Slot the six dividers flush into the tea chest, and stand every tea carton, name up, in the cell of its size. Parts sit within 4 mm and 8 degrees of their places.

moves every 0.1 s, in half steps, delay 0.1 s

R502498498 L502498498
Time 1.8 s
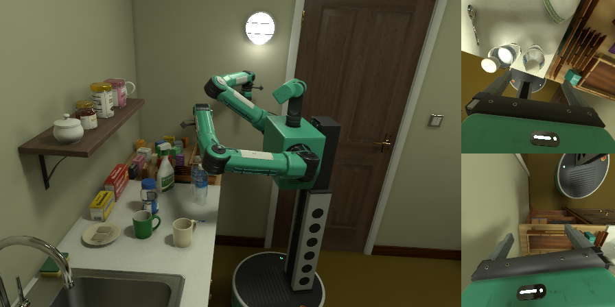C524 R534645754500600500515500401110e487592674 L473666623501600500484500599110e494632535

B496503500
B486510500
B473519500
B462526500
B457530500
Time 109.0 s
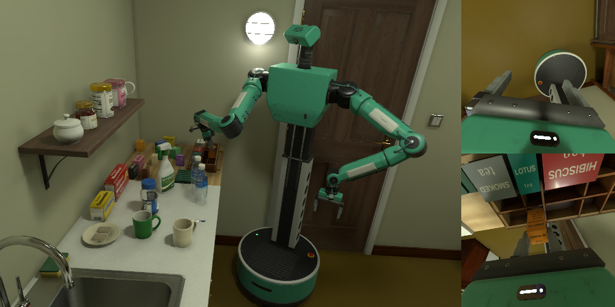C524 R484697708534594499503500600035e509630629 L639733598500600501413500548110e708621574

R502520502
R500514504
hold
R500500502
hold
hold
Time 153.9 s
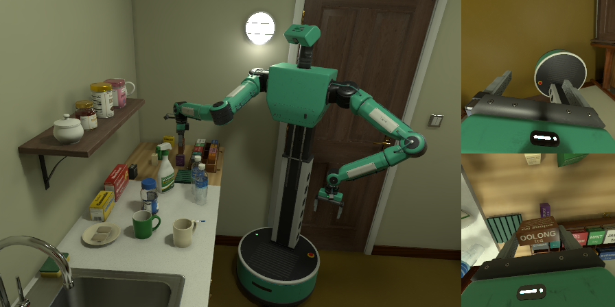C524 R442684701500600500498500600083e497614629 L639733598500600501412500548110e708621574

R591496574500504500500
R591496574502504500500
R593500574502504498500
R593506572500504498500
R577524562e485538525
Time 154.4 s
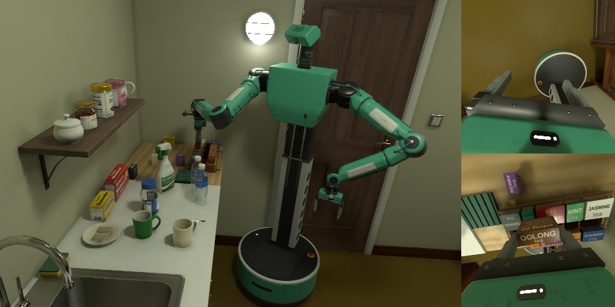C524 R466684719500600500501500600083e495622633 L639733598500600501413500548110e708621574

R550548542500502500500
R527556523
R512548511
R504530502
R500512500
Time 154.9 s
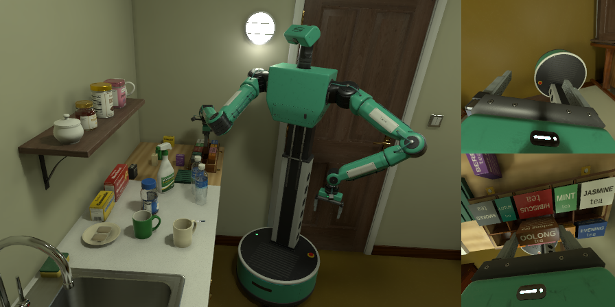C524 R473696725500600500502500600083e495630637 L639733598500600501412500548110e708621574

hold
hold
hold
R500504502
R498508502
R500516502
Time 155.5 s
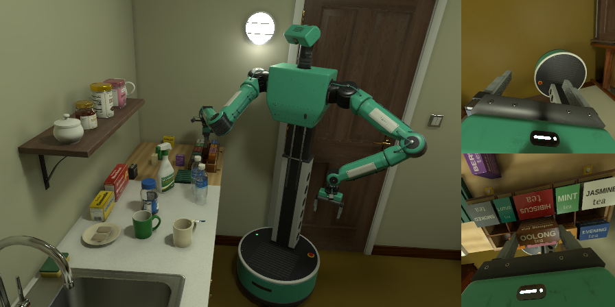C524 R473697725500600500502500600083e495631637 L639733598500600501413500548110e708621574

R500520502
R502516502
hold
hold
hold
R500512502
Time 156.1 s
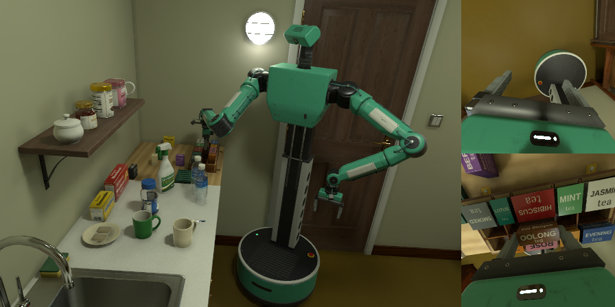C524 R473700725500600500502500600083e496632637 L639733598500600501413500548110e708621574

R500528502
R500536504
R500534502
R500526502
R500516502500500500510
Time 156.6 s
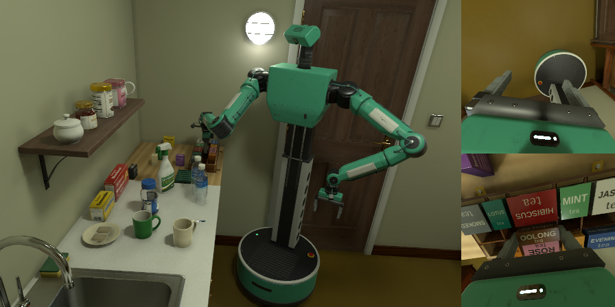C524 R473708725500600500502500600083e498636639 L639733598500600501413500548110e708621574

R500506502
hold
hold
R500496502
R500474502
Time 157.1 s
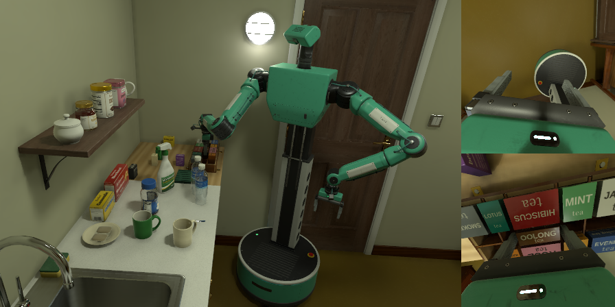C524 R473709725500600500502500600093e498636639 L639733598500600501412500548110e708621574

R496452508500496498500
R473448527500484496500e465488516
R444456545500470492500
R427472561500458490500
R423488564500454490496
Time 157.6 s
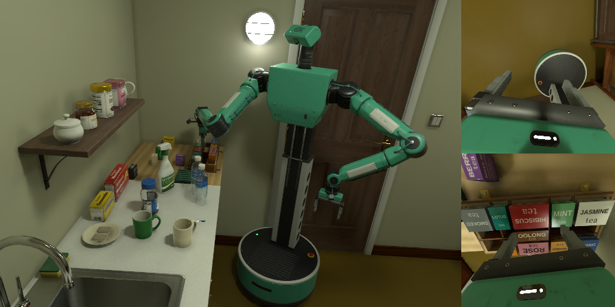C524 R463698733505600501482500598093e489637646 L639733598500600501413500548110e708621574

R425496563502452490500
R429496559504452490500
R435498557504452490500
R435498555504452492500
R435498555506452492500
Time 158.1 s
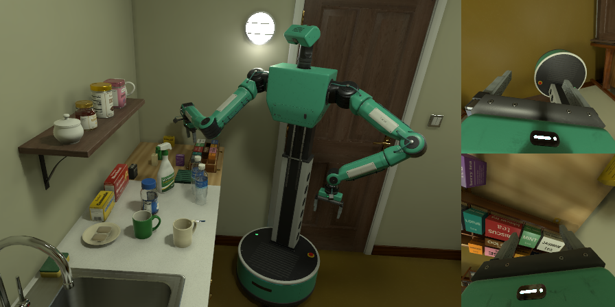C524 R444697748513599508442501582089e480646663 L639733598500600501412500548110e708621574

R435498555508452494500
R435498555508452494500
R435498555508452494500
R431498557508450494500
R429498559508452496500
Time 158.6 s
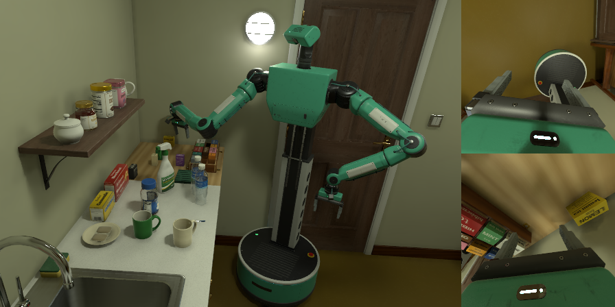C524 R426697762513597522412501548089e476651678 L639733598500600501413500548110e708621574

R425498563510452498500
R423502564510454498500
R427508559508460500500
R440514549508468500500
R458520532506478502500
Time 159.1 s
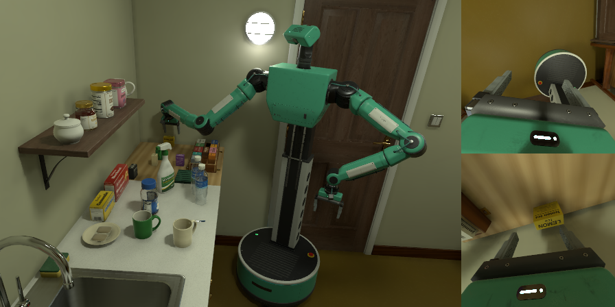C524 R407699777506594533401502512089e471652696 L639733598500600501413500548110e708621574

R477520517502486502500
R494512508
R500502502
R502498500500500502500
hold
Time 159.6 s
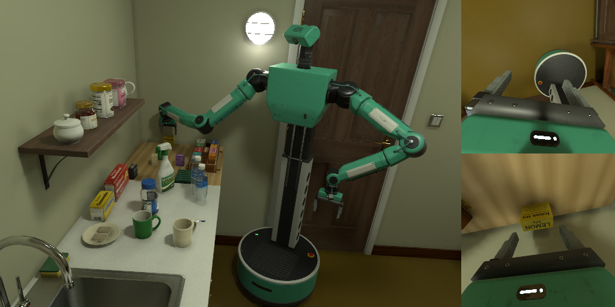C524 R404702780503594534400501506089e471653699 L639733598500600501412500548110e708621574

hold
hold
R504498500
R506498500
hold
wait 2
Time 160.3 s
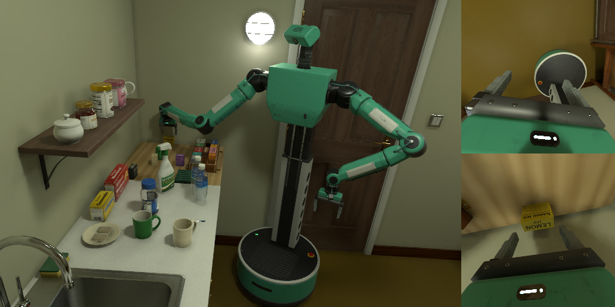C524 R404702780503594534400501506089e471653698 L639733598500600501413500548110e708621574

R500510500
R500522498
R500532500
R502536500
R502528500
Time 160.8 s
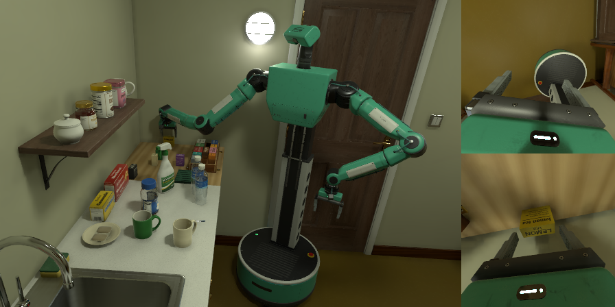C524 R404709779503594534400501506089e472654700 L639733598500600501413500548110e708621574

R502518500500500500476
hold
hold
hold
R504496500
R504474500500506500493
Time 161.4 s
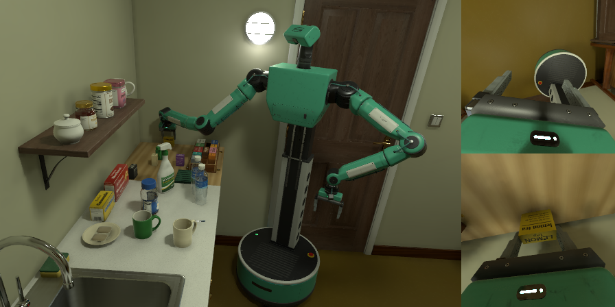C524 R404711779503594534400501506071e472655700 L639733598500600501412500548110e708621574

R508446500500514500500
R520418499500528502500
R538406494500540500500
R561412487500550500500e490478465
R581430482500556498500e500488460
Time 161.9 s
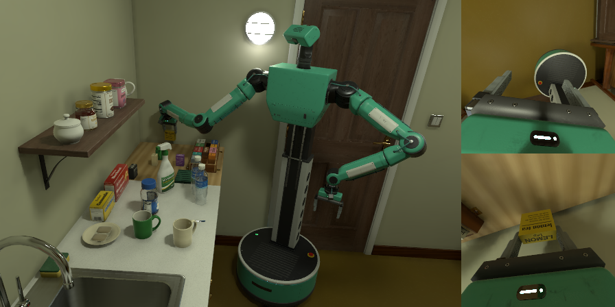C524 R409694778510594533404500529071e469649694 L639733598501600501413500548110e708621574

R597454477500560498500e508494454
R603472475500562498500
R605484475500562498500
R605490475500562498500
R605494473500562498500
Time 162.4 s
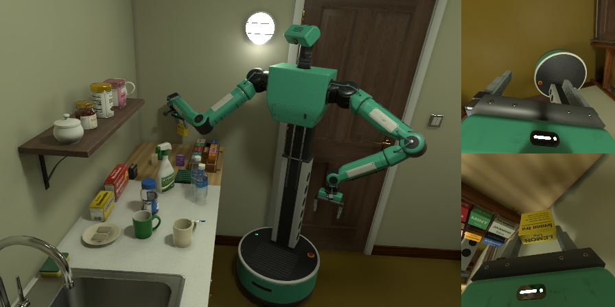C524 R434685772526594523433500574071e471648682 L639733598500600501413500548110e708621574

R605494473500562500500e496470456
R609496471500562500500e492464456
R609496471500558498500e498476466
R609504471500554498500e505486472
R601514475500546498500e493468474
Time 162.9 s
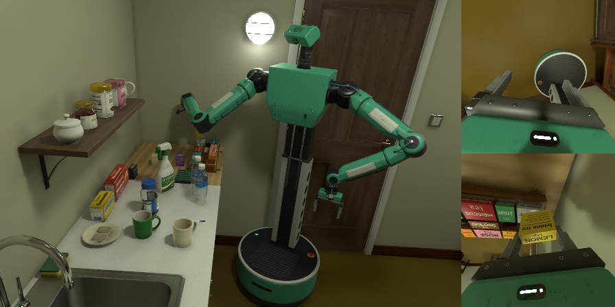C524 R462684764534594507481500598071e471642673 L639733598500600501413500548110e708621574

R573536481498534498500e491472482
R541554490498520498500
R516552499
R506538502
R502518502
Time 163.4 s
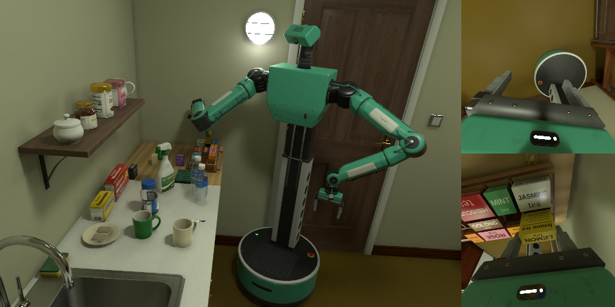C524 R475695761535594499502501600071e471640671 L639733598500600501413500548110e708621574

hold
R502500500
hold
hold
hold
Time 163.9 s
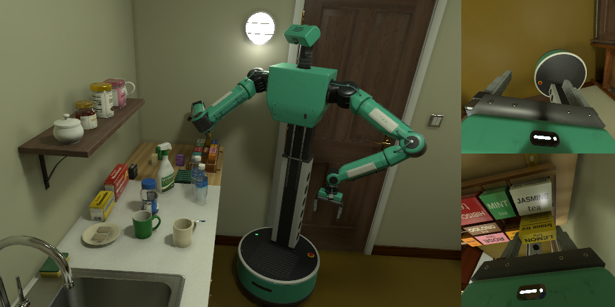C524 R475696760535594499502500600071e471640671 L639733598500600501413500548110e708621574

R500498502
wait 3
R500504504
R500508504
R500514502
R502518502
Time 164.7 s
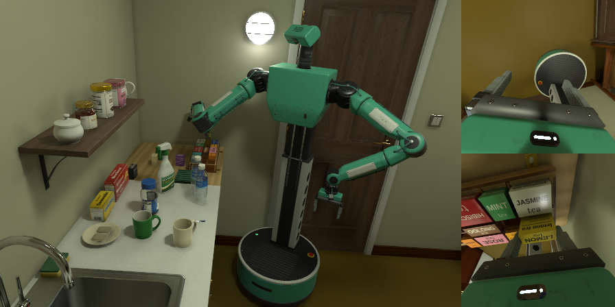C524 R474698761535594499502501600071e471641671 L639733598500600501413500548110e708621574

R502514502
hold
hold
hold
R502512502
R502528502
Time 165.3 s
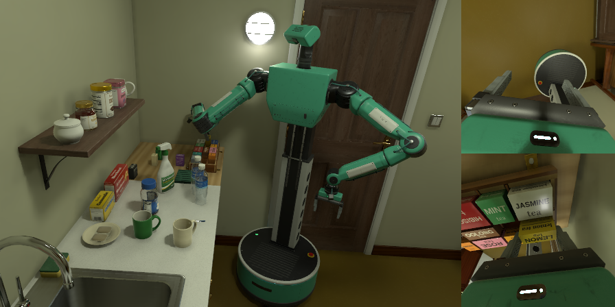C524 R474700761535594499502500600071e472642672 L639733598500600501413500548110e708621574

R500536500
R500534500
R502526500
R502516502502500502510
hold
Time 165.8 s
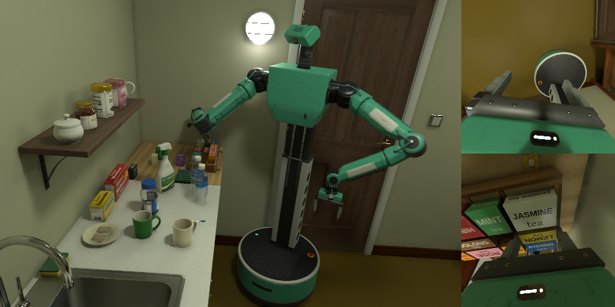C524 R474708761535594499502500600071e473644672 L639733598500600501413500548110e708621574

R502500502500500500500
hold
R502496502
R500474500
R496452496500506500500
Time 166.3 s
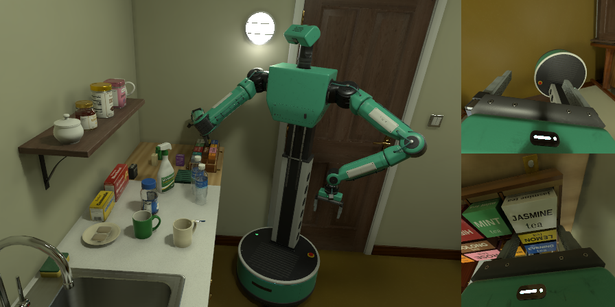C524 R474707761535594499502500600081e473644672 L639733598500600501413500548110e708621574

R479446469500522502500
R463454440500540504500
R451470426500552506500e486442459
R451486426502554506484
R453494430502554506500
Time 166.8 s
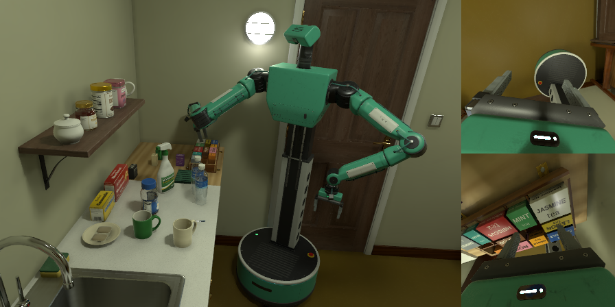C524 R465697746529595489537500593075e469631664 L639733598500600501413500548110e708621574

R455496434502554506500
R457498438502556504500
R457500440504556504500
R457500440504554504500
R459498440504554504500
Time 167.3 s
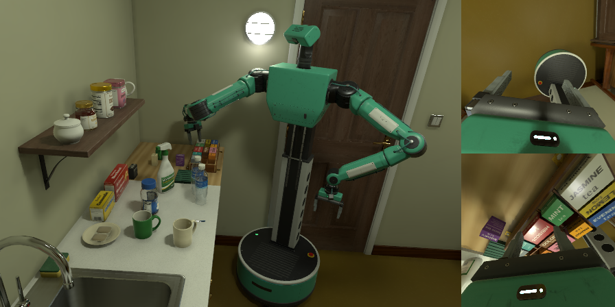C524 R453697729517597481577499564065e468617656 L639733598500600501413500548110e708621574

R457498440504554504500
R457498440506554502500e518462463
R453502436506554502500
R451504434506554502500
R455510436504550502500
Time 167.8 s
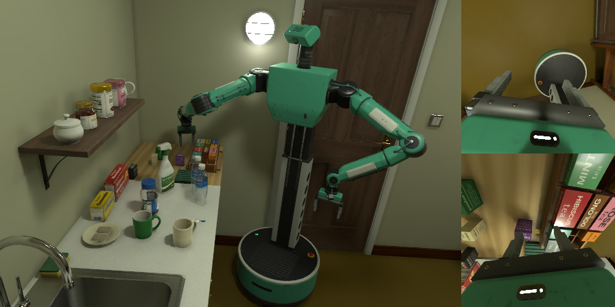C524 R440697712504598480598499519065e472606646 L639733598500600501412500548110e708621574

R461514442504542502500
R472520461502530500500
R483522479502518500500
R492514494500508500500
hold
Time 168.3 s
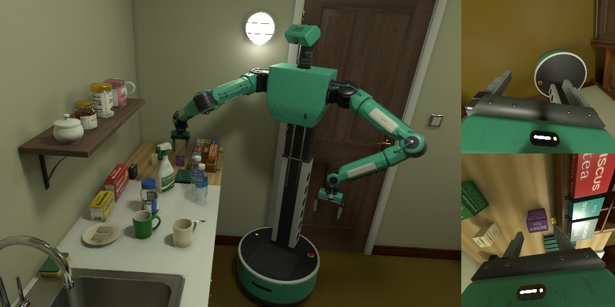C524 R434702703499598482600500495065e475604643 L639733598500600501413500548110e708621574

hold
hold
R502508504
R504516504500502500500
R504524504
R502524502
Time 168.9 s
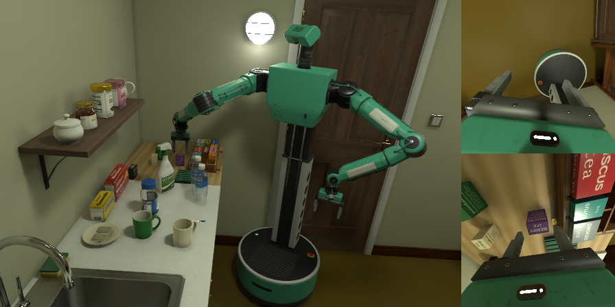C524 R434704703499598482600500494065e474606644 L639733598500600501412500548110e708621574

R500520502
R500512502500500500476
hold
hold
hold
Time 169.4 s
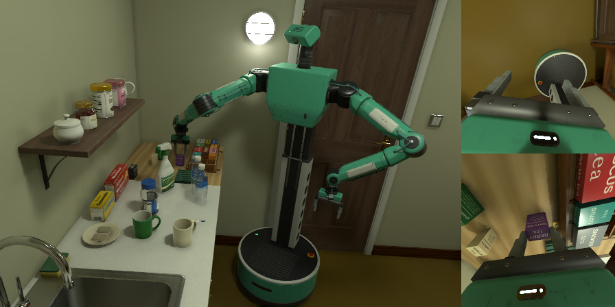C524 R434708703499598482600500494047e474608644 L639733598500600501413500548110e708621574

R502496502500498502500
R502476502500492502492
R504450504500484500500
R514424511500468500500
R523412519500452500500
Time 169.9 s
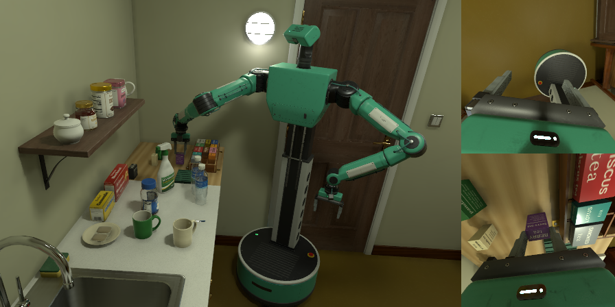C524 R434702704500598482600500503047e475604642 L639733598500600501413500548110e708621574

R534420534500444500500
R542436542500440498500
R548454550500440498500
R552468554500442500500
R555480557500442500500
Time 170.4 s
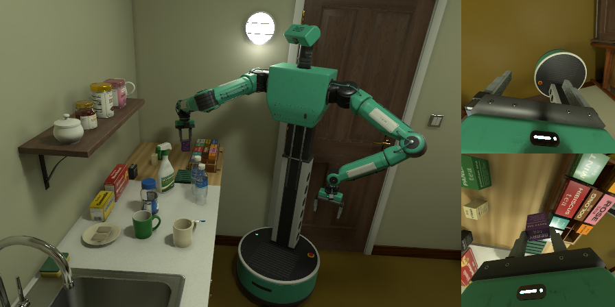C524 R444684713509598485585500552047e475603642 L639733598500600501413500548110e708621574

R557488559500440498500
R555492559500440500500
R555494561500442500500
R559496563500442500500
R563498565500442500500
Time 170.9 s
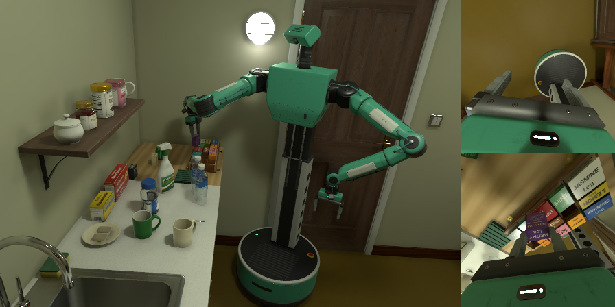C524 R459682728516598492547500588047e474614646 L639733598500600501412500548110e708621574

R565504569500442500500
R565514571500446498500
R546536550500462498500
R525552527500478500500
R508550508
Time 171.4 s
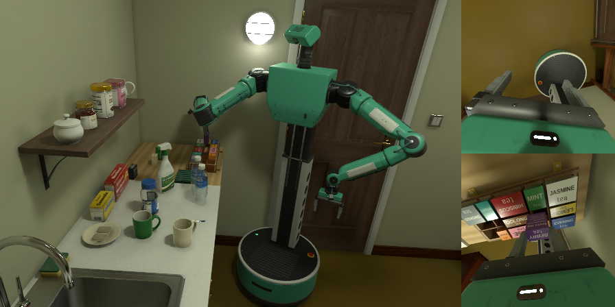C524 R473687743518598498505501600047e475627653 L639733598500600501412500548110e708621574

R502536502
R502518500
R502504502
hold
hold
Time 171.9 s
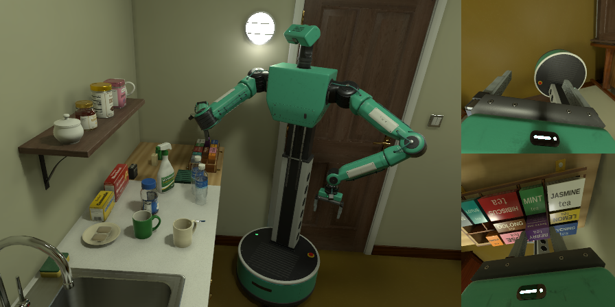C524 R474694744518598499503500600047e476630654 L639733598500600501413500548110e708621574

R500502502
R500508502
R500516502
R500520502
R500514502
hold
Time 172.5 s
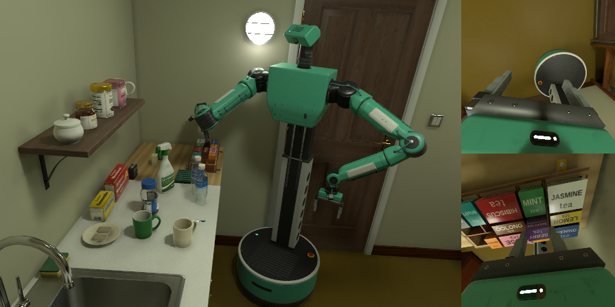C524 R473697744518598499503500600047e476631654 L639733598500600501413500548110e708621574

R502500502
hold
R502502502
R502510502
R502518502
R500524502
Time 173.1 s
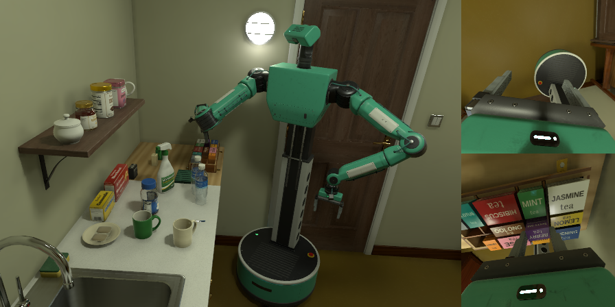C524 R474699744518598499503500600047e477632655 L639733598500600501412500548110e708621574

R500524502
R500518502
R502512502500500500510
R502504500500500500509
hold
